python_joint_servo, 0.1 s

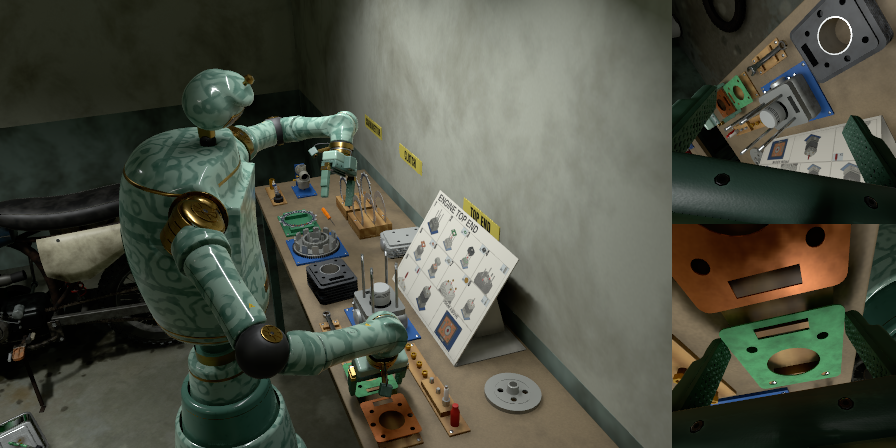R joints 59 58 -79 99 -112 75 87, 410 -254 30, -10 36 -93, -96 -27 0, 99. L joints 53 75 -40 126 -94 98 -17, 338 234 275, -12 -58 -80, 52 65 -55, 110. Torso joints 353. Base. Camera 380 -1330 976, -3 89 -45, 100 0 -6
right.servo_j([1.031, 1.012, -1.386, 1.722, -1.956, 1.314, 1.521])
right.gripper.move(0.099)
left.servo_j([0.930, 1.303, -0.695, 2.197, -1.633, 1.707, -0.291])
left.gripper.move(0.110)
torso.move(0.353)
base.move(0.000, 0.000, 0.000)

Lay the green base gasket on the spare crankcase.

right.servo_j([1.091, 1.026, -1.385, 1.765, -1.952, 1.395, 1.480])
right.gripper.move(0.094)
left.servo_j([0.908, 1.348, -0.722, 2.236, -1.728, 1.690, -0.126])
